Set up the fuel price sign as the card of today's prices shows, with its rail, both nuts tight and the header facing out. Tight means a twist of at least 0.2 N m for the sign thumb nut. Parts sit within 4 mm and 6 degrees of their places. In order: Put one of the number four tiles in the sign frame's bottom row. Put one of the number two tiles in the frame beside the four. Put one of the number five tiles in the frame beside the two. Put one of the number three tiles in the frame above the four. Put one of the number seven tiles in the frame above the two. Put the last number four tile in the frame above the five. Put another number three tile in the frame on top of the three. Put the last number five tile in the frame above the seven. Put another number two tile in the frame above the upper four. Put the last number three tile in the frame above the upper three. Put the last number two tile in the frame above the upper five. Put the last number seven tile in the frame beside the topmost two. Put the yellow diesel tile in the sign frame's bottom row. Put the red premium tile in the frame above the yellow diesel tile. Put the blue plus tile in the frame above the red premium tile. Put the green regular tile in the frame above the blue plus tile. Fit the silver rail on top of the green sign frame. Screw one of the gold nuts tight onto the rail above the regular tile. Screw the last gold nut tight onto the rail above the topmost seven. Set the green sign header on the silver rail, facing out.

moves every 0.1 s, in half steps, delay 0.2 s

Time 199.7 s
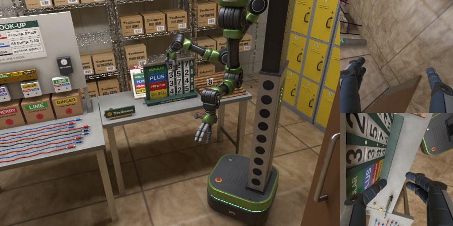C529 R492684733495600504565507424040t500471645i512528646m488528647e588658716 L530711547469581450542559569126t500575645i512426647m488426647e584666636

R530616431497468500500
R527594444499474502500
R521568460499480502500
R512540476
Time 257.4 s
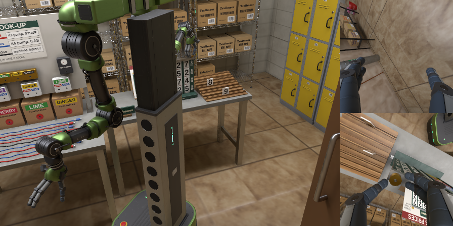C529 R531670775500600499432499427035t500473645i512524647m488525646e488639686 L363711454469581450542559569126t500575645i512426647m488426647e416666543

Ri500495500m500496500
Ri500495500m500496500
Ri500495500m500496500
Ri500495500m500496500
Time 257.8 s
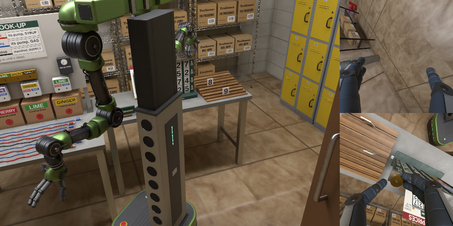C529 R532670775500600499432499427032t500471646i512519647m488521646e488639686 L363711454469581450542559569126t500575645i512426647m488426647e416666543

Ri500500499m500496500
Ri500501499m500496500
Rm500496500
Rm500496500
Rt500504499i500497499m500498499
R500498497t500514496i500490497m500491496
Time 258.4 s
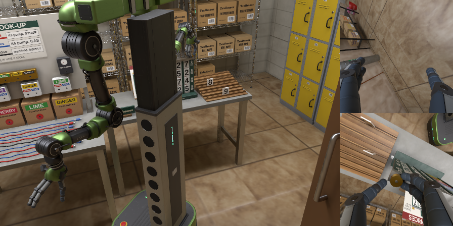C529 R532670775500600499432499427028t500471646i512518646m488515647e488639686 L363711454469581450542559569126t500575645i512426647m488426647e416666543

Rt500524491i500482493m500484492
R503498497t500527488i500478491m500479490
Rt500520491i500481492m500483492
Rt500519492i500480492m500484493
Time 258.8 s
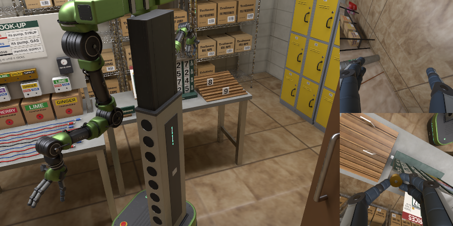C529 R531671775500600499432499427016t500480643i512515645m488511645e488639685 L363711454469581450542559569126t500575645i512426647m488426647e416666543

Rt500521491i500478491m500482492
Rt500523490i500477490m500481491
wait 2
R503496497501522498500
R505496497501542498500
R505496497501560498500
R505496497501564498500
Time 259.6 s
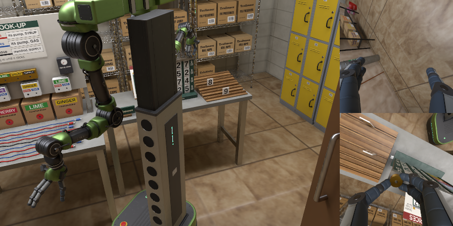C529 R531671775500600499428499430014t500481643i512515646m488510645e488639686 L363711454469581450542559569126t500575645i512426647m488426647e416666543

R504496495501566498500
R504496495501568498500
R504496495500568500500
R504496495500568500500
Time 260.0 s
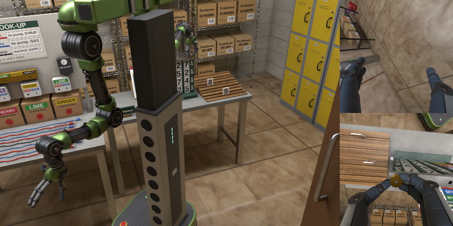C529 R532671775500600500409500459014t500481643i512515645m488511645e487636689 L362711454469581450542559569126t500575645i512426647m488426647e416666543

R504496495500568500500
R504496495500568497500
R504496495500570497500
R504496495498570499500
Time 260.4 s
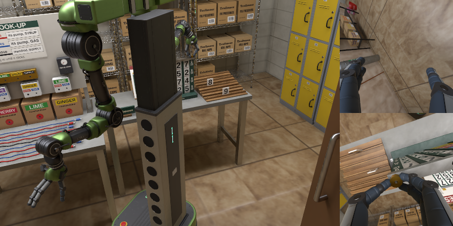C529 R532671775499600500400499495014t500481643i512514645m488511645e487631693 L362711454469581450542559569126t500575645i512426647m488426647e416666543

R504496495500570500500
R505496494500568500500
R505496494500568497500
R504496493498566499500
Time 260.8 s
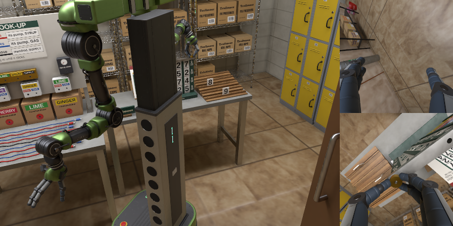C529 R532671775499600500405499533014t500481643i512514645m488511645e488623698 L362711454469581450542559569126t500575645i512426647m488426647e416666543

R504496493498550499500t500522490m500479490
hold
R504496495
hold
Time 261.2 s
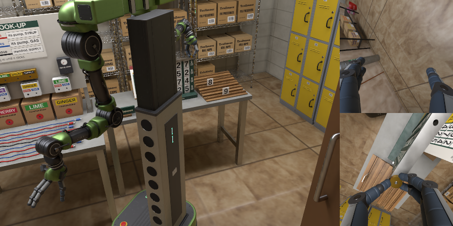C529 R532671774500600499420500560014t500481643i512513645m488512645e490614703 L362711454469581450542559569126t500575645i512426647m488426647e416666543

hold
hold
R504496495501514498500
R504496495501526498500
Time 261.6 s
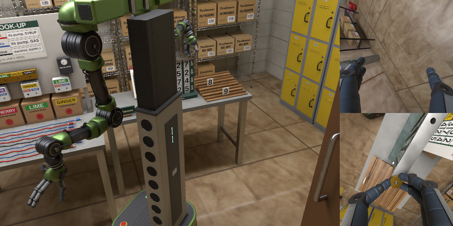C529 R532670774500600499422500562014t500481643i512513645m488512646e490612704 L362711454469581450542559569126t500575645i512426647m488426647e416666543

R504496495500526500500i500480491m500477489
R504496495500518500500
hold
hold
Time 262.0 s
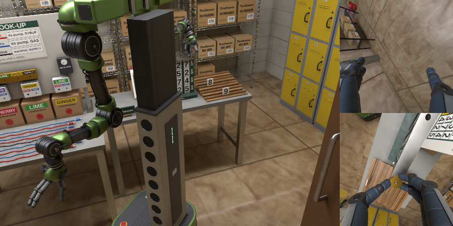C529 R532670774500600499428500569014t500481643i512513645m488512646e491609705 L362711454469581450542559569126t500575645i512426647m488426647e416666543

hold
Rt500511496i500490496m500488495
R504494495t500500499i500499500m500499500
Rt500499500i500501500m500501500
Rt500498500i500503500m500502500
Rt500497500i500504499m500503499
Rt500491501i500512500m500511500
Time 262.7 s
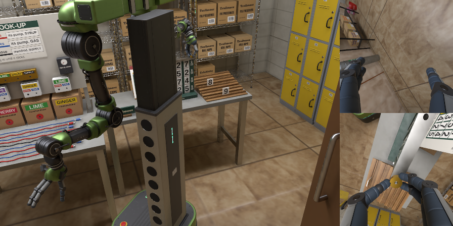C529 R532670774500600499429500571018t500479643i512514646m488515646e491607706 L362711454469581450542559569126t500575645i512426647m488426647e416666543

R503496497t500491502i500513500m500514500
Rt500495502i500512500m500510501
Rt500499501i500505500
Ri500500501
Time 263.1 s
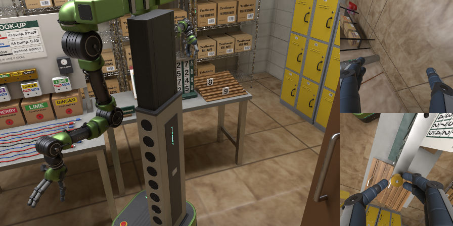C529 R533670774500600500430500571034t500472644i512524646m488524646e492607706 L363711454469581450542559569126t500575645i512426647m488426647e416666543

hold
hold
Ri500499500
R500498497500494500500
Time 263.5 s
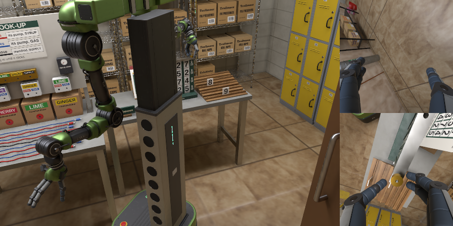C529 R532670774500600499430500571040t500471645i512529647m488528647e491607706 L363711454469581450542559569126t500575645i512426647m488426647e416666543

R500500497502466501500
R500500497502432501500
R500500494503406500500
R500498494501392498500
R500498494500388497500
